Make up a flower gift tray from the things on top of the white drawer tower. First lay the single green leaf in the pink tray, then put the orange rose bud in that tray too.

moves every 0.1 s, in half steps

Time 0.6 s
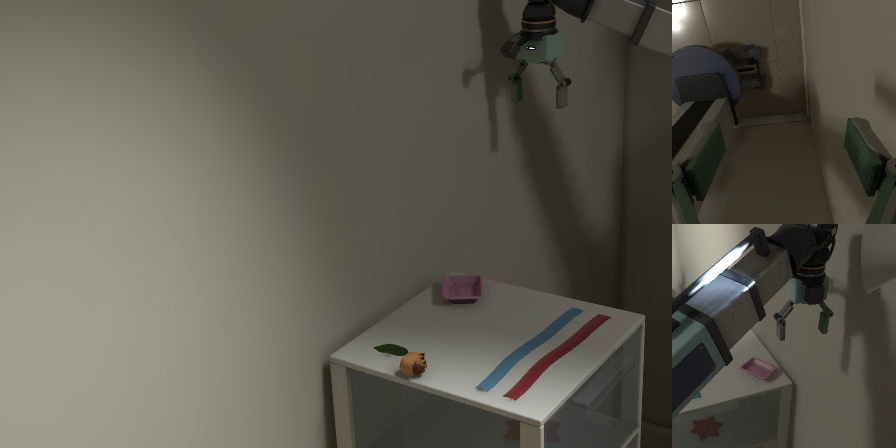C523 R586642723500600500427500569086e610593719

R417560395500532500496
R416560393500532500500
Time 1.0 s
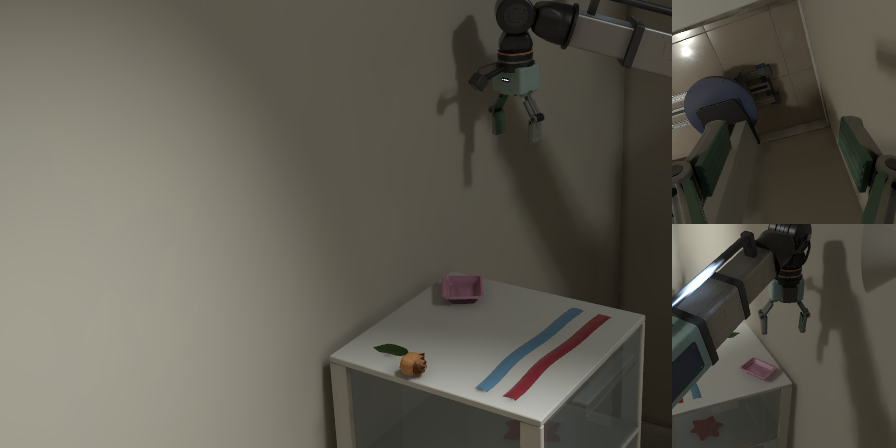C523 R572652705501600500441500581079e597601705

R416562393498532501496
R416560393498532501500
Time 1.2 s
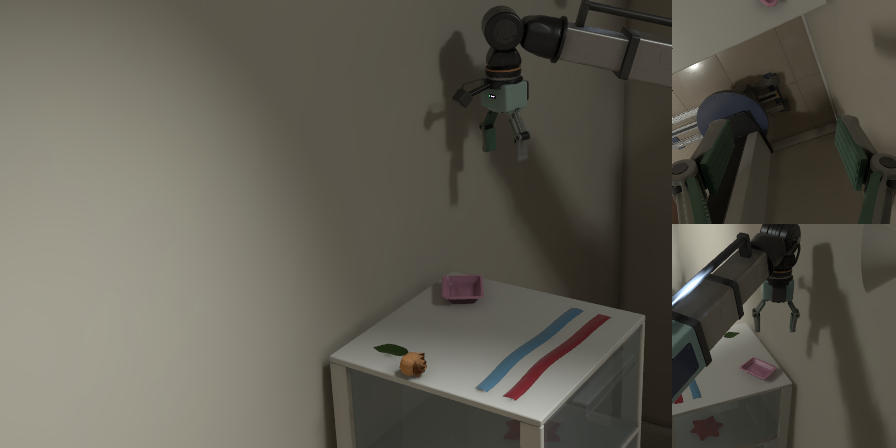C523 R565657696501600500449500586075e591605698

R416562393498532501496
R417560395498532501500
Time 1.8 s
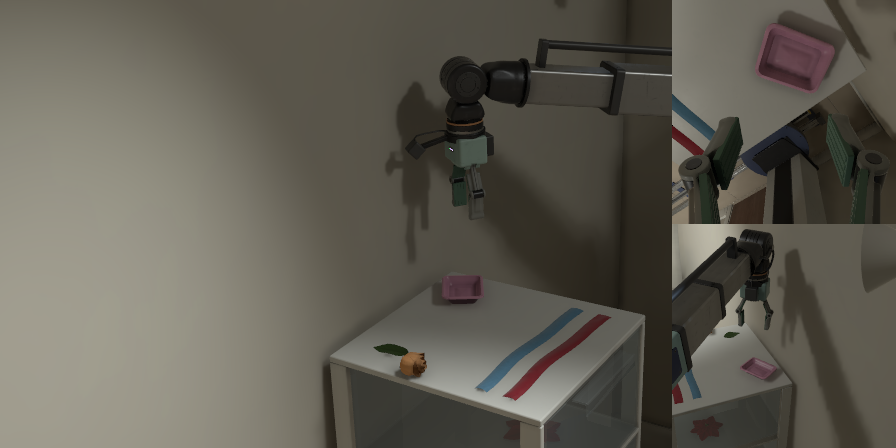C523 R545672670501600500475500597063e571618675

R417560395498532501496
R417560392498532501500
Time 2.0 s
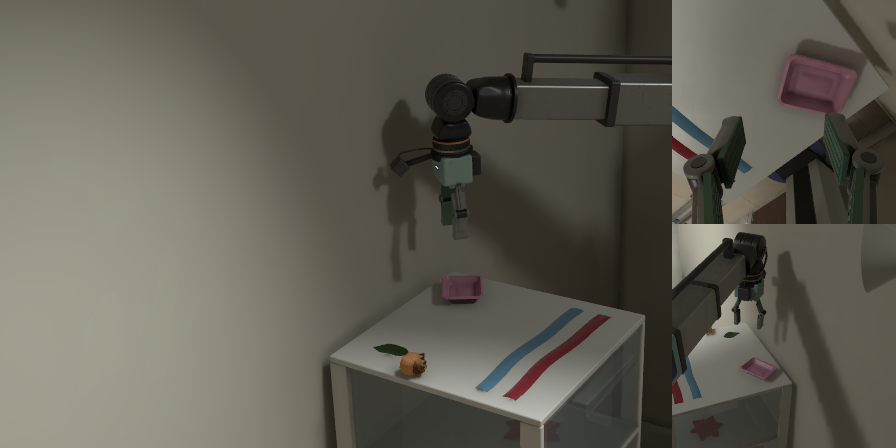C523 R538677661501600500484500599059e564622667

R416562393500532500497
R416562393500532500500
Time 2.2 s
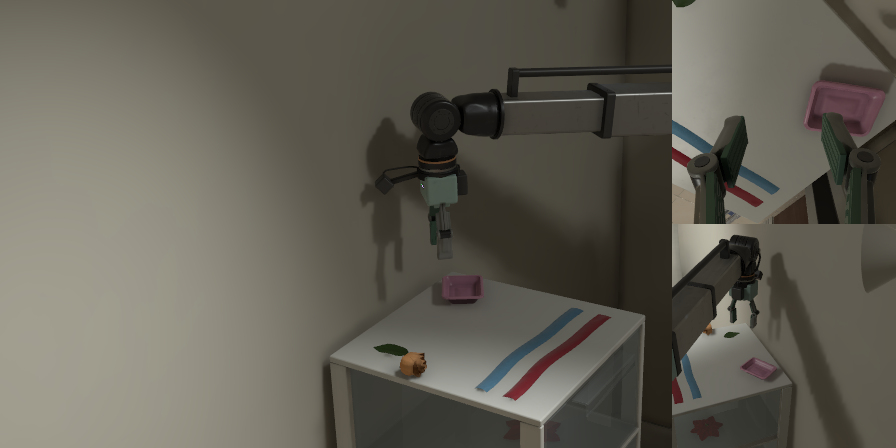C523 R531682652501600500493500600056e557626659

R416562393500532500496
R417560395498532501500
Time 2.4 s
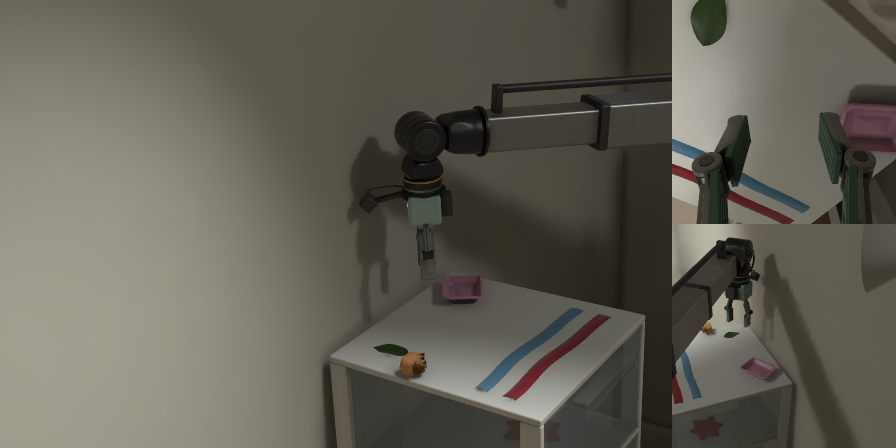C523 R524687643501600500502500600052e550630651

R418560397498532501500
R425554406498528501500
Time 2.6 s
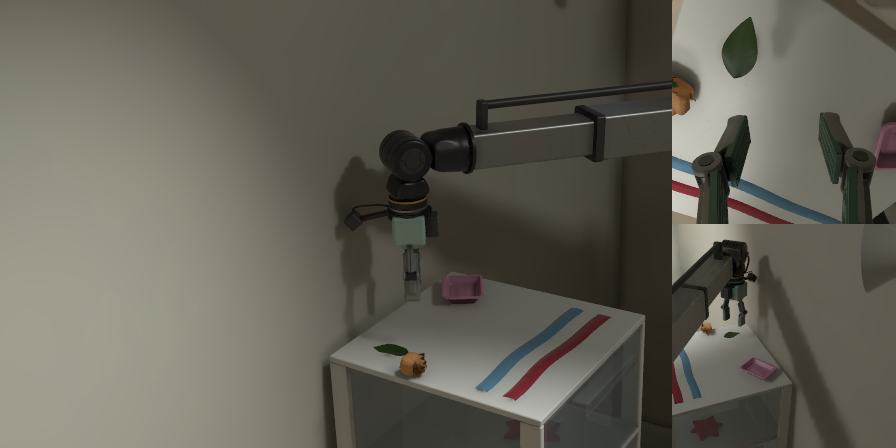C523 R519691637501600500509500600052e543635643

R439544421500524500500
R459530446500516500500
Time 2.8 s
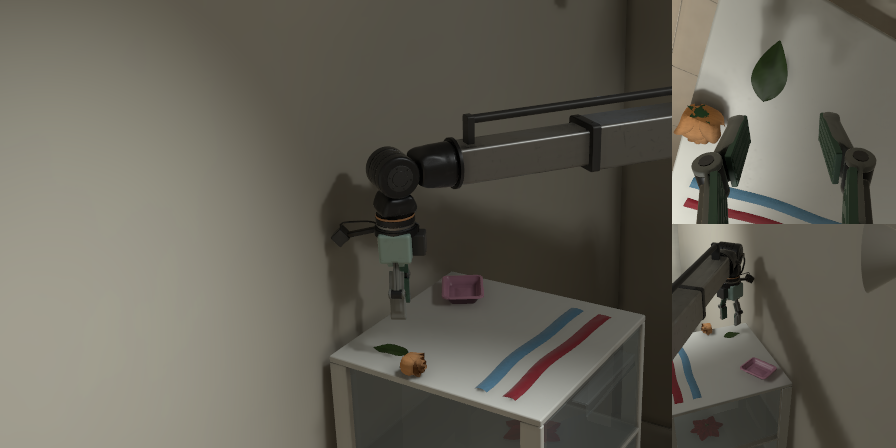C523 R512696628501600500518500598052e537639637

R477516470500510500497
hold
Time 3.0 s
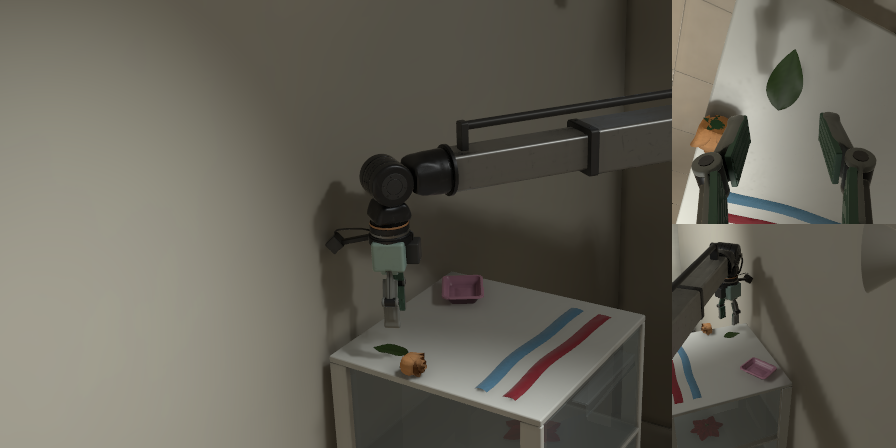C523 R511697626501600500521500598052e534640633

hold
hold
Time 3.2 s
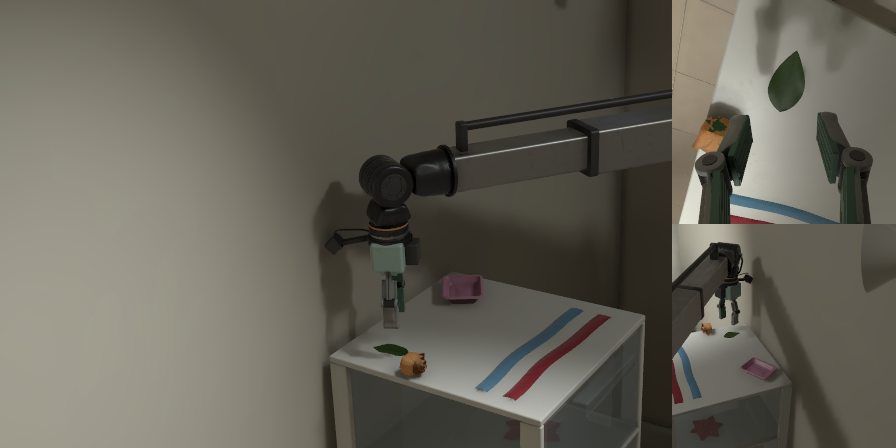C523 R510697626501600500521500598049e534640633

hold
hold
R495522504498498501496
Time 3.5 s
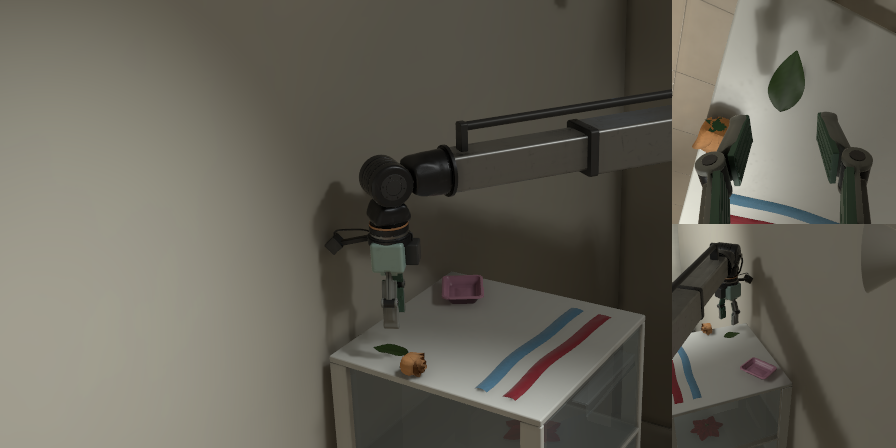C523 R510697626501600500521500598049e534640633

R492546506
R488566507
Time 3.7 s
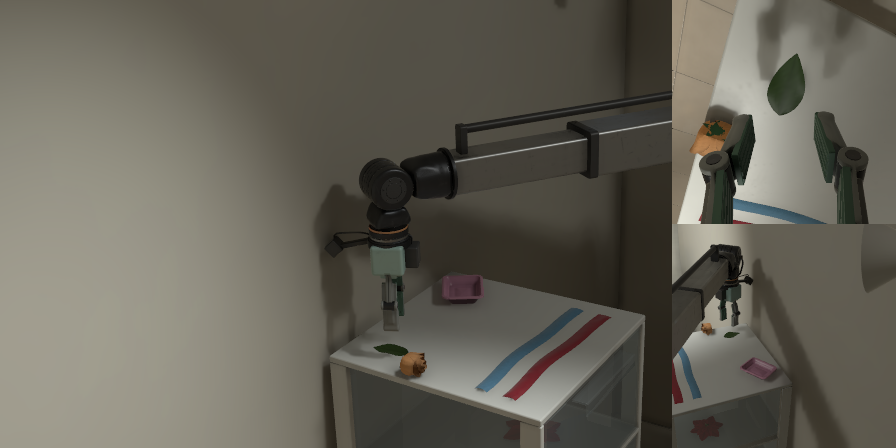C523 R510700626500600499520500598045e534643634

R488572507501500502500
R491560505
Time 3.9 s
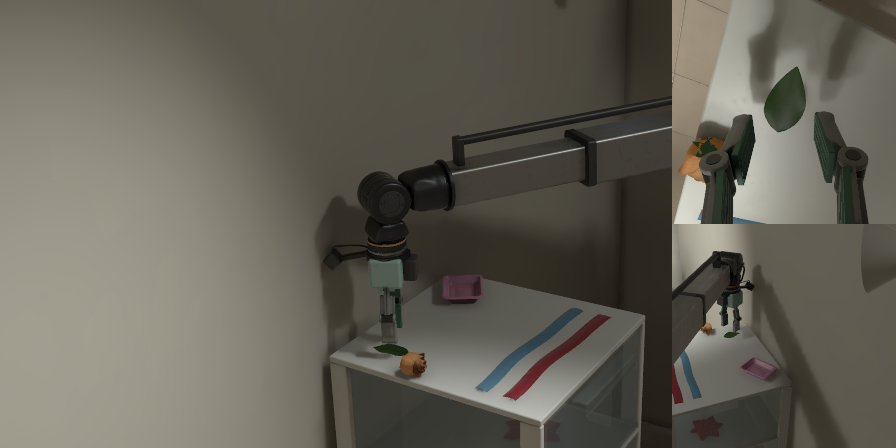C523 R509706627500600499520501598045e533648634

R497546502
R500526500
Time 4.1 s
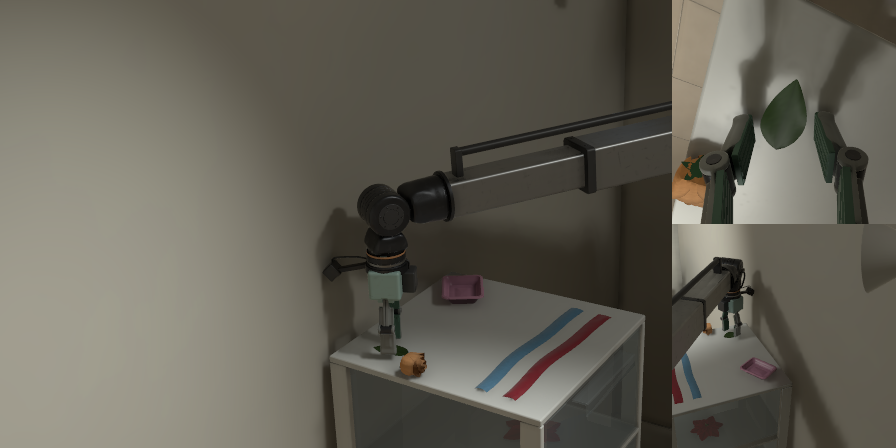C523 R508710627500600500520500598045e532652634

R500514500
hold
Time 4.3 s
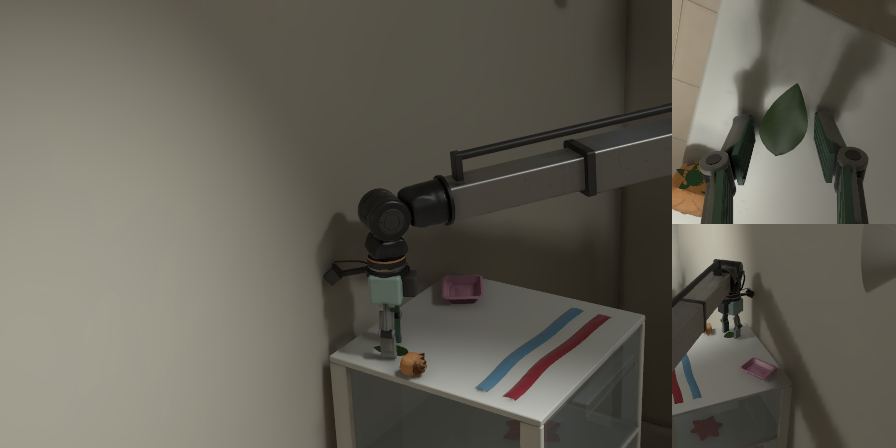C523 R508712627500600500520500598045e532653634

hold
R500500500500500500490
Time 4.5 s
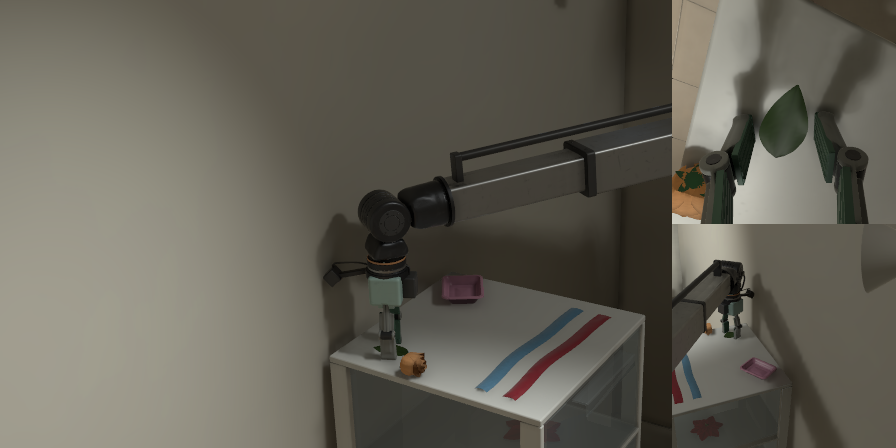C523 R508712627500600500520500598045e532654634

hold
hold
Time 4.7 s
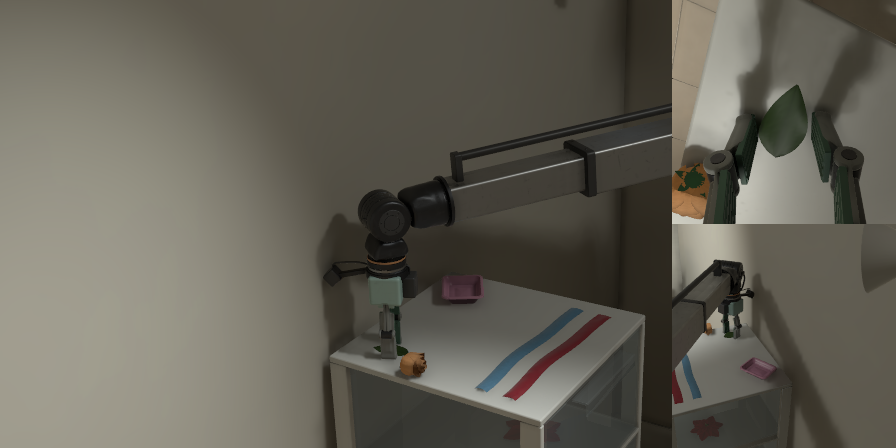C523 R508712627500600500520500598036e532654634

hold
hold
hold
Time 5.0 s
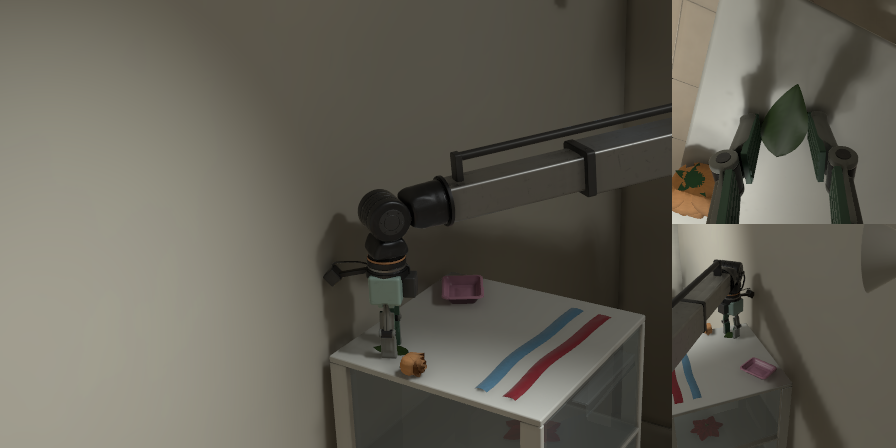C523 R508712627500600500520500598035e532654634

R502474503500504500500
R507450510500510500500
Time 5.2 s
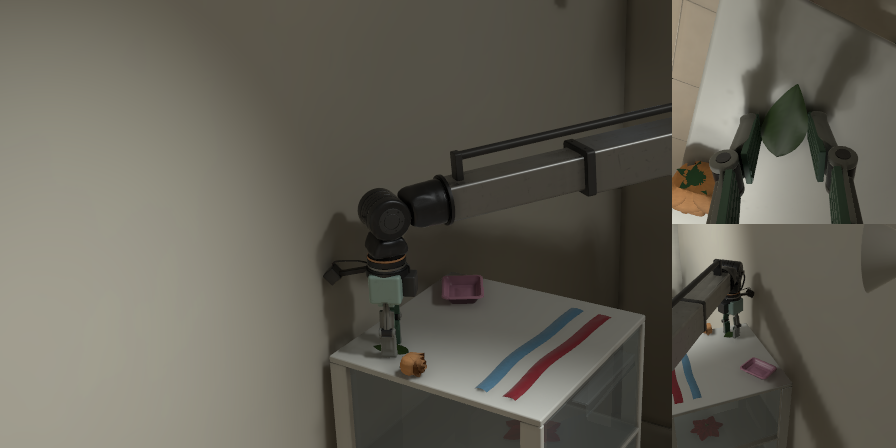C523 R508710627500600500521500598035e532653634

R515434519500518500500
R519440525500524500500
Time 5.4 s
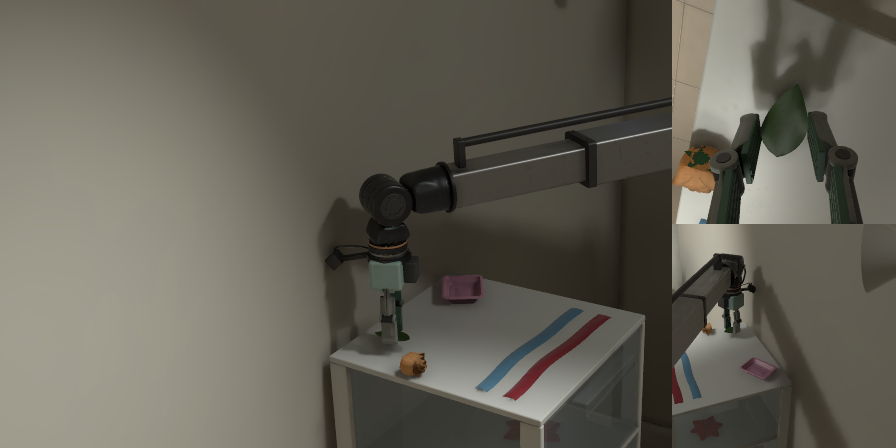C523 R510704629500600500526500596035e533648635

R516460521500520500500
hold
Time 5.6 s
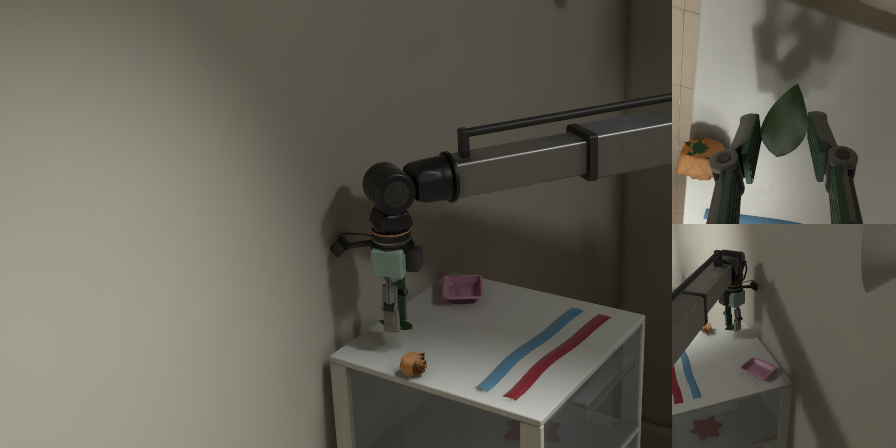C523 R511701631499600500532500595035e535645637

hold
R501500502500502500500
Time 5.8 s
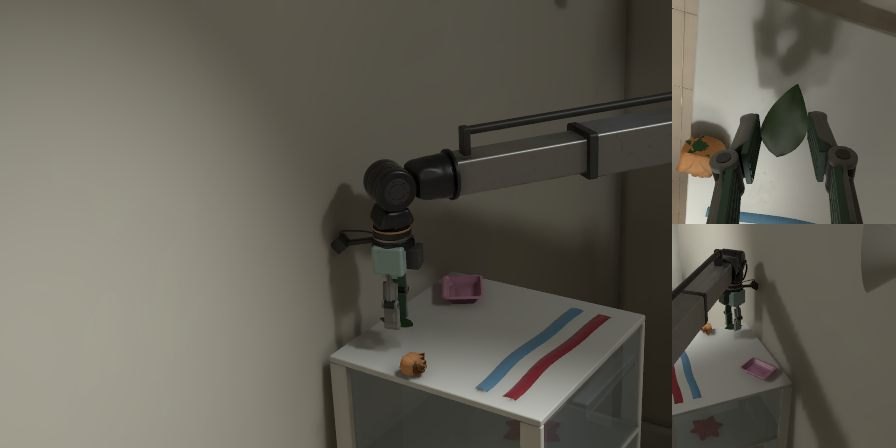C523 R511701631499600500533500594035e536644638

hold
hold
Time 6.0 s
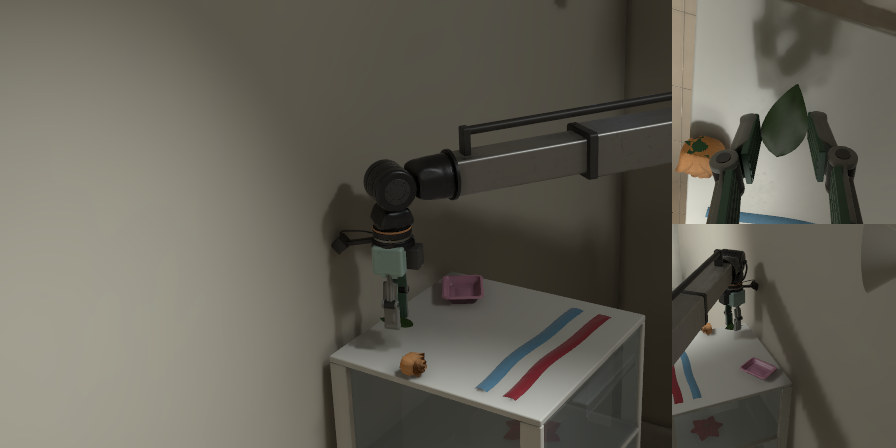C523 R511701631499600500534500594035e536644638

R515500519500504500500
R532500541500510500500
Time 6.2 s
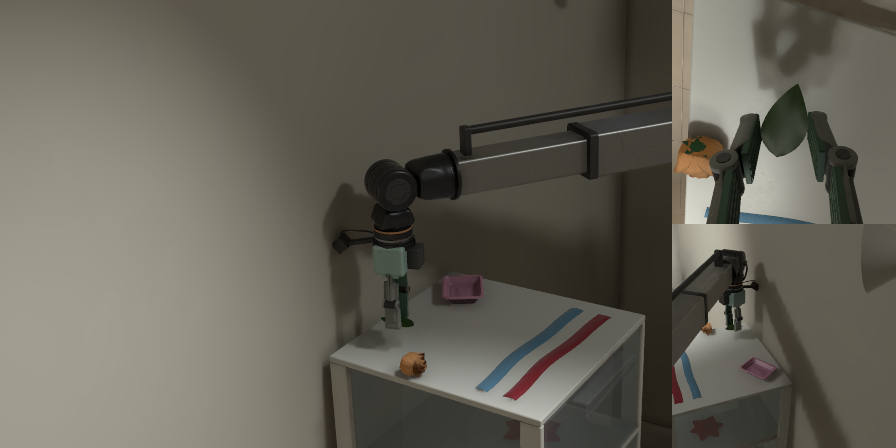C523 R512701632499600500535500594035e536644638

R551500569499516498500
R565500588499520498500
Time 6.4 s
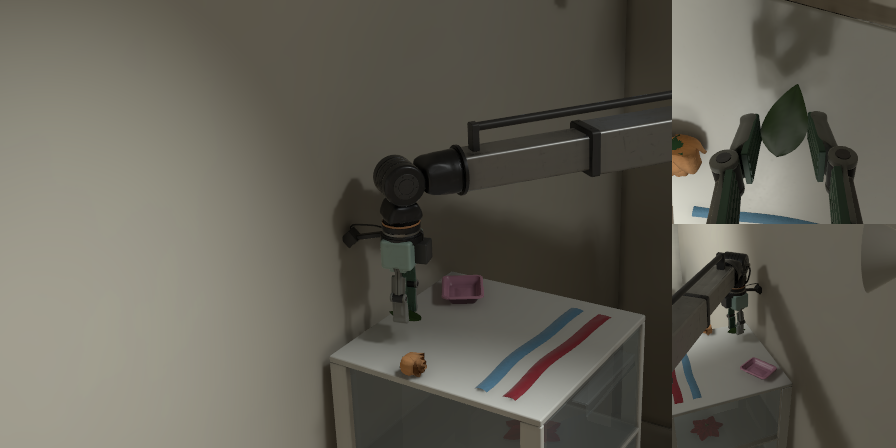C523 R517701638500600500539500592035e540644643

R574502600499522498500
R579502603500522500500
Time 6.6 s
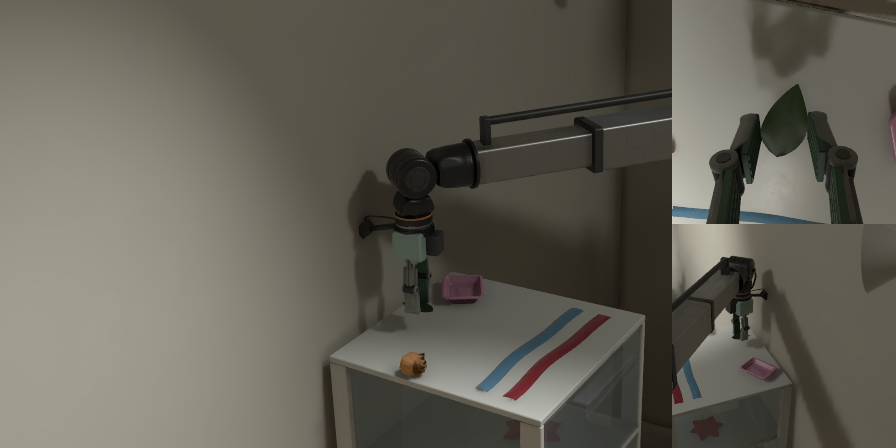C523 R523701647500600499545501589035e545644650

R579502606500522500500
R579502606500522500500
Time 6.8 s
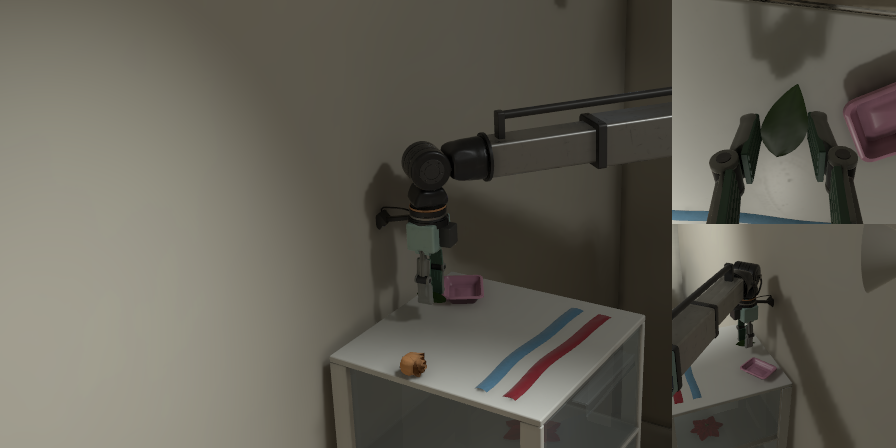C523 R529701655500600499550501586035e552644658

R578502604502522499500
R576502598502522499500
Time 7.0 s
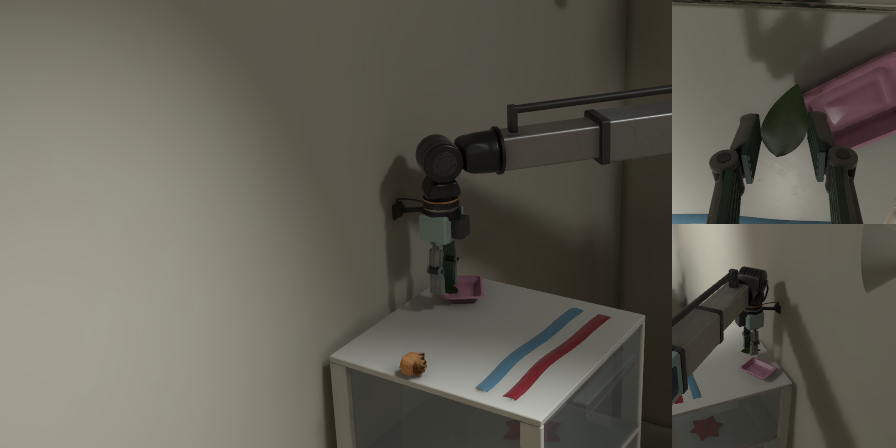C523 R535701664500600499556501583035e559644666

R565500584502518499500
R551500567500516500500
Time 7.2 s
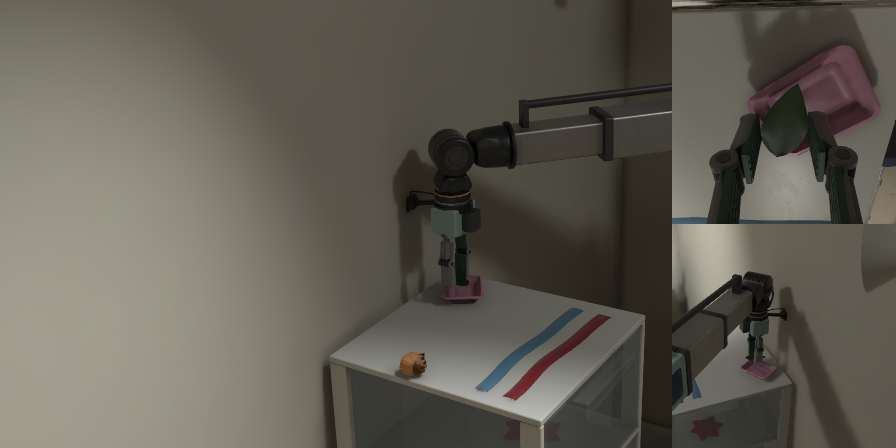C523 R541702671500600499560500580035e565644673

R530500540
R515500519
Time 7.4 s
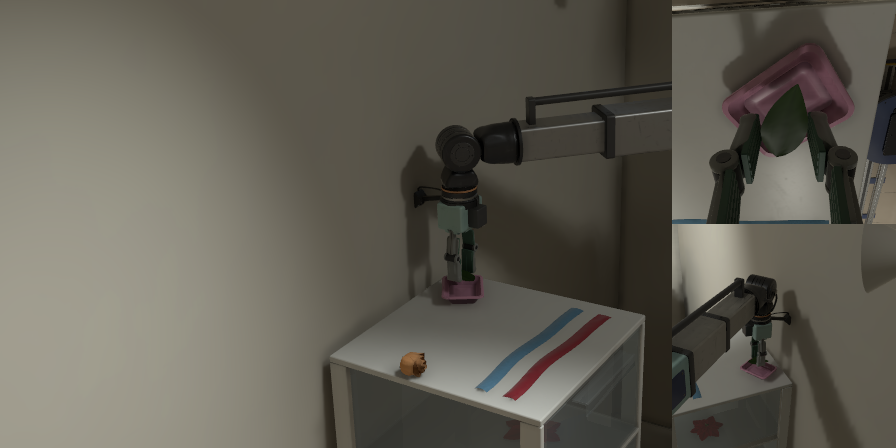C523 R543702674500600499562501578035e568644677

hold
R501500502502500499500
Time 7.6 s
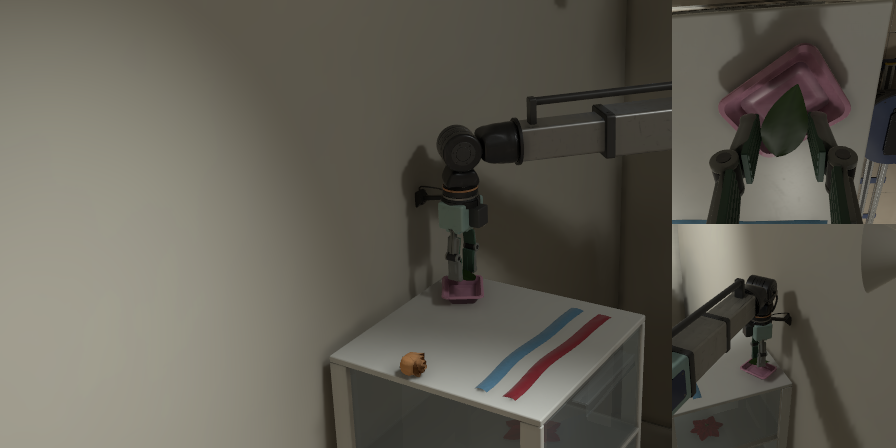C523 R544702675500600499563501578035e569644678

hold
R500500500
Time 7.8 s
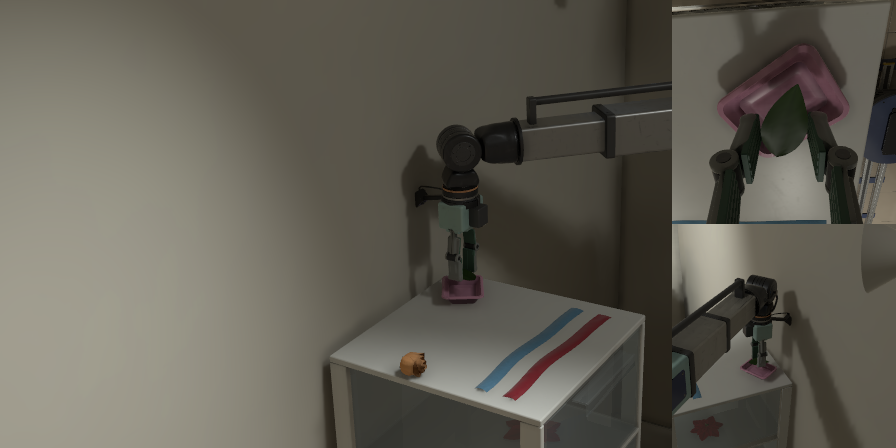C523 R544702675500600500563500578035e568644677

R499510498
R499528498
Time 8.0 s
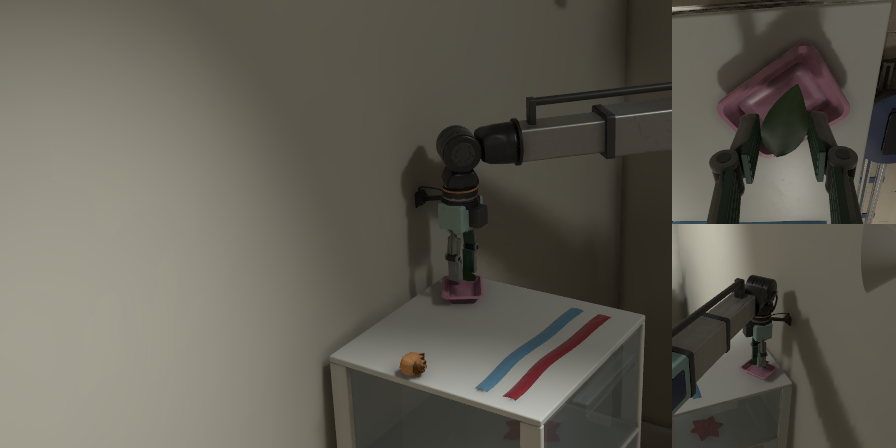C523 R544702675500600500563500578035e568644677

R496540498
R497540500
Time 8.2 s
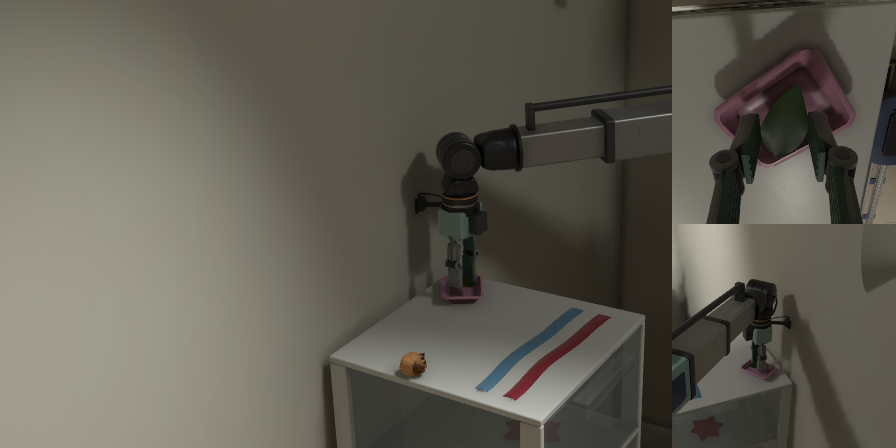C523 R543706675500600500563500578035e568647677

R499532498
R500518500
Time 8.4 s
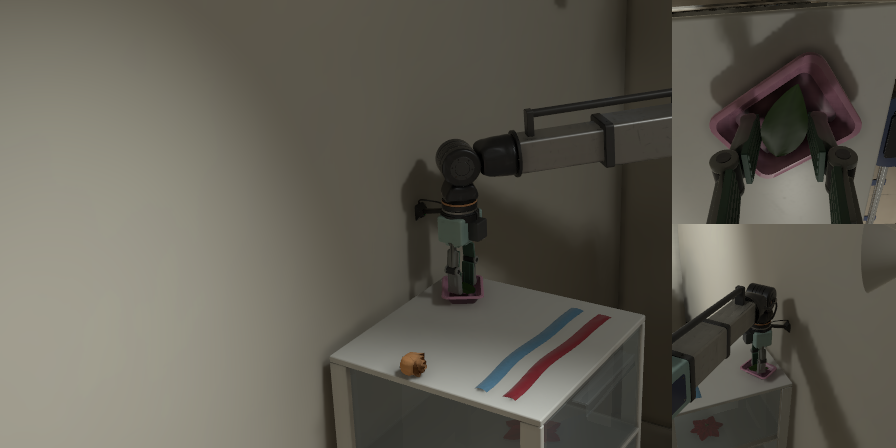C523 R543708675500600500563500578035e568650677

R500508500500502500506
hold
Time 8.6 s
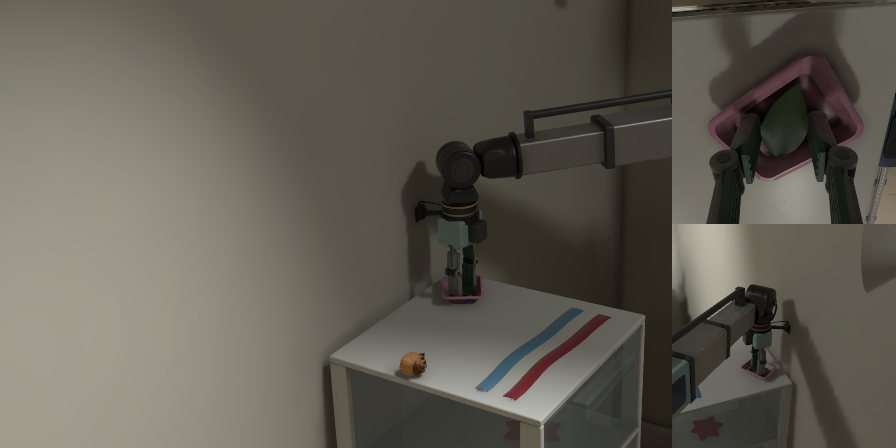C523 R543709675500600500563500578035e568650677

hold
hold
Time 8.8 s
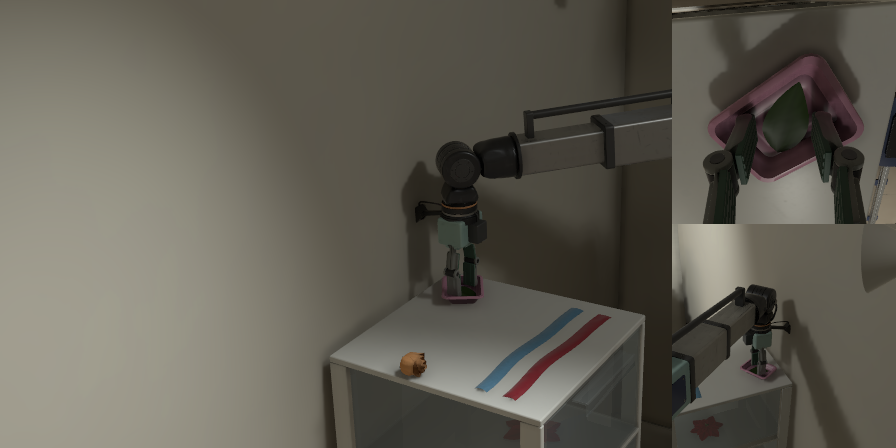C523 R543709675500600500563500577041e568651677

hold
hold
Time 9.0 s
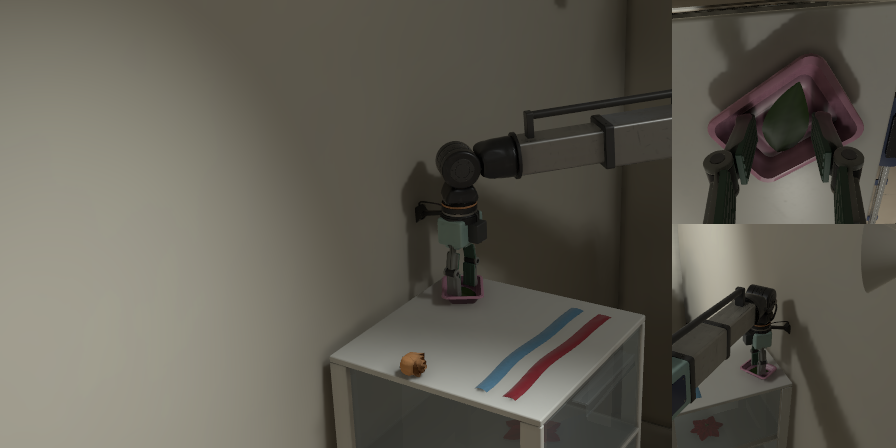C523 R543709675500600500563500577041e568651677

hold
hold
R500472500
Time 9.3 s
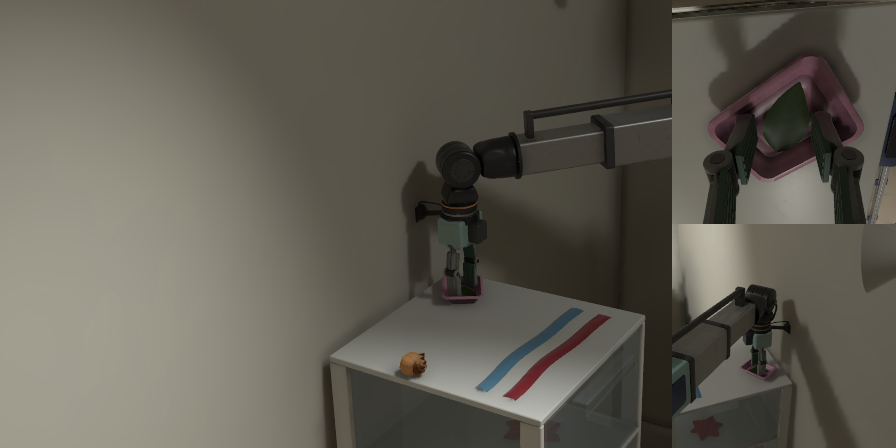C523 R543709675500600500563500577041e568651677

R498446494
R490436470500502500500
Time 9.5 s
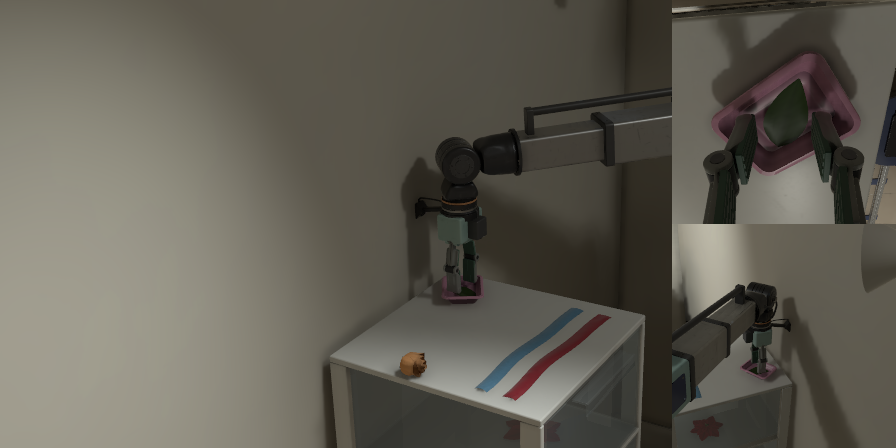C523 R543706675500600500563500577041e568648677

R478444441500504500500
R465468408
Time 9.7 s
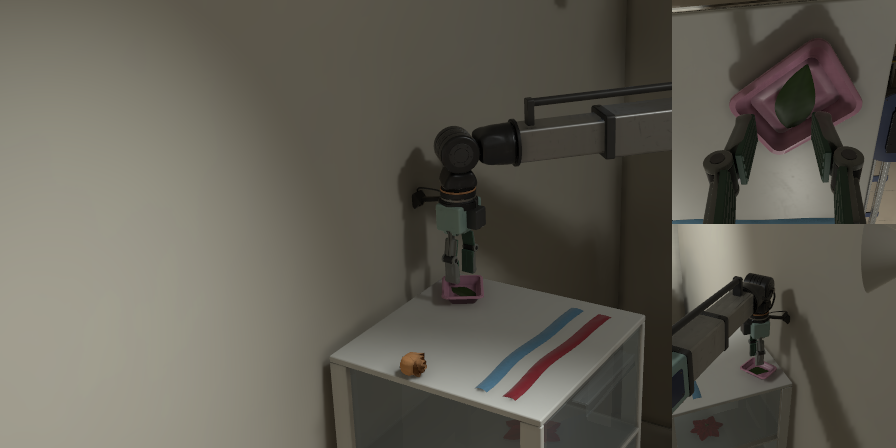C523 R542700671500600500564500577041e567643674

R455486386500506500503
R451498371500506500500
